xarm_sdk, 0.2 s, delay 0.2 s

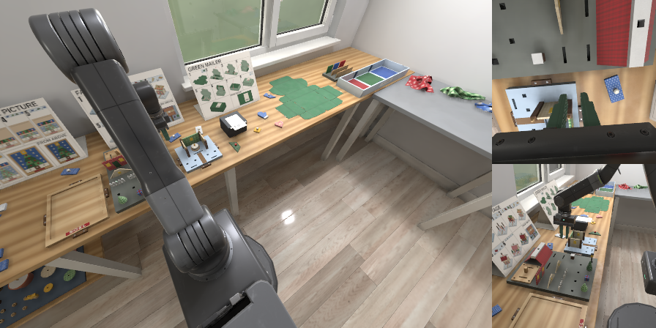R 616 -54 118, 0 0 -100, 100 0 0, 20. Base. Camera -106 -41 706, 51 -33 -80, -54 -84 0
arm.set_servo_cartesian([616.1, -53.9, 118.0, 179.9, 0.2, 90.0])
arm.set_gripper_position(154)
base.move(0.0, 0.0, 0.0)

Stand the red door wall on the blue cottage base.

arm.set_servo_cartesian([631.2, 48.3, 121.6, 180.0, 0.0, 90.1])
